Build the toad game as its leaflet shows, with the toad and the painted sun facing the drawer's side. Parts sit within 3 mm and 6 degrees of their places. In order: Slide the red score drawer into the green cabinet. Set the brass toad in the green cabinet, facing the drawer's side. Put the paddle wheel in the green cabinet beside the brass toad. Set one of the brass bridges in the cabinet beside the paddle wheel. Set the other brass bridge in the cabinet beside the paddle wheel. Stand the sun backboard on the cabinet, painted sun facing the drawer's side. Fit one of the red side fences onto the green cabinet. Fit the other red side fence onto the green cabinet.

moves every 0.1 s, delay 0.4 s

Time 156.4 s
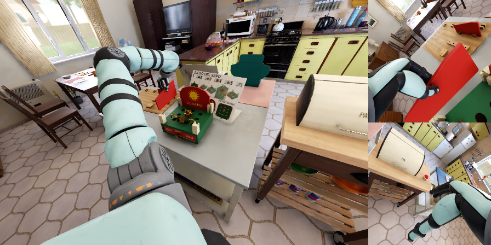C540 R600510244500600500590500544081t513490603i518589604m503590605e578493163 L463576424504600506584500445003t514469604i517453605m504454605e447518342 E564536

hold
L502501498502503502500
L504506498503506503500
L504507497503505502500
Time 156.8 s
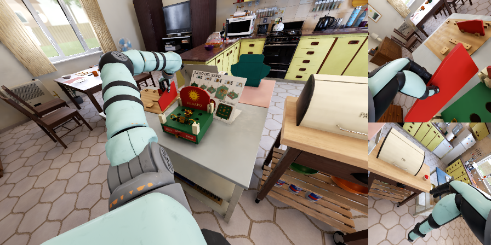C540 R600510244500600500590500544081t513490603i518589604m503590605e578493163 L465578424505600507586500449003t514469604i517453605m504454605e448520343 E564536

L503507497502504501500
L501507498
L500506498
L499503499501500500500
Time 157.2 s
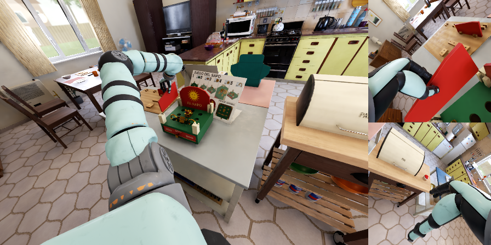C540 R600510244500600500590500544081t513490603i518589604m503590605e578493163 L466580424502600509584503445003t513469604i517453605m504454605e448520343 E564536

hold
hold
hold
hold
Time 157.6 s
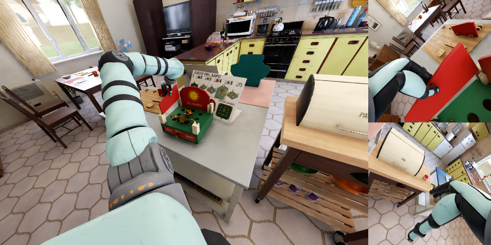C540 R600510244500600500590500544081t513490603i518589604m503590605e578493163 L467584424501599510582505442003t513469604i517453605m504454605e448520343 E564536

hold
L499497498
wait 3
L499498497
L499498496
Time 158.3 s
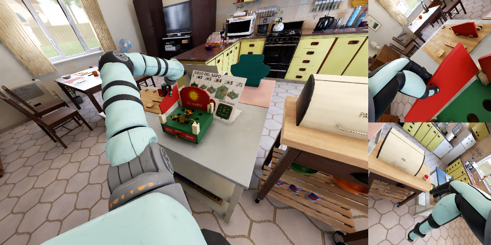C540 R600510244500600500590500544081t513490603i518589604m503590605e578493163 L466584424501599511582505442003t513469604i517453605m504454605e448520343 E564536

L499500496500499500500
L498503497
L499505498
L499506498499500500500t499484494
L499506499498500501500
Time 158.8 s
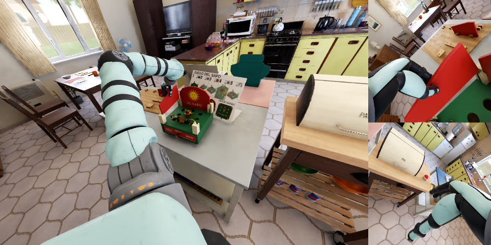C540 R600510244500600500590500544081t513490603i518589604m503590605e578493163 L466584424501599511581505442003t513469604i517453605m504454605e448520343 E564536

L498507499498500502500
L498507498498500502500
L499507498497500501500
L500508499497500501500t496485494i499512495
